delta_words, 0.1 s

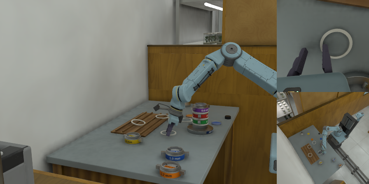R 135 480 1447, -34 94 3, 7 0 100, 40. Base. Camera 505, 0 19 98, 100 2 0

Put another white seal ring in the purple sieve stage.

R down 9 tipaway 0 close 22 B500500500
